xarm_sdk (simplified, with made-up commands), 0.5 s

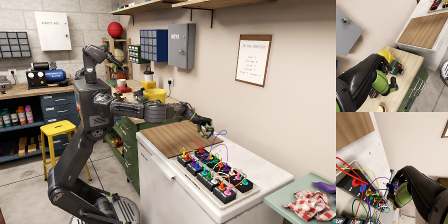R 532 -468 147, 2 -70 -72, 100 0 3, 2, tips 18 34 107, 19 56 109, 6 45 63, -10 42 56, -22 42 51. L 295 397 373, 0 2 -100, -87 49 1, 11, tips 18 -28 106, 17 -66 108, 6 -43 74, -10 -40 66, -21 -39 59. Base. Camera -190 -1291 686, 46 82 -34, 87 -49 0
right.set_servo_cartesian([531.5, -468.0, 146.5, 177.8, 44.2, 88.5])
right.set_gripper_position(17)
right.move_thumb(17.7, 33.7, 106.7)
right.move_index(18.8, 55.9, 108.5)
right.move_middle(6.2, 45.2, 63.1)
right.move_ring(-10.0, 42.4, 56.3)
right.move_little(-21.7, 41.6, 51.2)
left.set_servo_cartesian([295.3, 396.7, 372.8, 179.5, 0.8, -119.5])
left.set_gripper_position(100)
left.move_thumb(17.5, -28.3, 106.4)
left.move_index(17.3, -65.8, 107.9)
left.move_middle(6.5, -43.4, 74.5)
left.move_ring(-9.7, -40.5, 65.8)
left.move_little(-21.0, -39.2, 59.4)
base.move(0.0, 0.0, 0.0)

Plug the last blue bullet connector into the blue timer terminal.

right.set_servo_cartesian([515.8, -495.9, 93.4, 175.2, 52.1, 87.2])
right.set_gripper_position(2)
right.move_thumb(17.7, 37.1, 104.4)
right.move_index(19.6, 51.2, 105.9)
right.move_middle(6.3, 44.1, 64.7)
right.move_ring(-10.5, 41.9, 56.7)
right.move_little(-21.6, 41.6, 52.2)
left.set_servo_cartesian([295.7, 396.6, 372.8, 179.5, 0.9, -119.5])
left.set_gripper_position(103)
left.move_thumb(17.5, -28.4, 106.4)
left.move_index(17.3, -65.9, 107.9)
left.move_middle(5.7, -43.5, 75.1)
left.move_ring(-9.7, -40.4, 65.8)
left.move_little(-21.6, -39.4, 59.3)
base.move(0.2, 0.0, 0.0)
